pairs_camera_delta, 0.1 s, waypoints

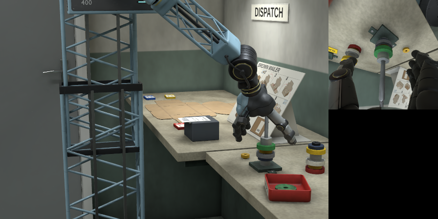R 320 77 1568, 35 76 56, -76 -12 64, 148, tips 0 -87 177, 30 85 179, 0 84 178, -30 85 179. Base. Camera 511, -1 -98 -20

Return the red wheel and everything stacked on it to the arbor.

position x=+5 y=-68 z=-15 rotation rx=+0.1 ry=-0.1 rz=+0.0 grip=-22 thumb thumb_x=+0 thumb_y=+12 thumb_z=+0 index index_x=+0 index_y=-13 index_z=+0 middle middle_x=+0 middle_y=-13 middle_z=+0 ring ring_x=+0 ring_y=-13 ring_z=+0 | base forward=+1 left=+0 turn_left=+0.0
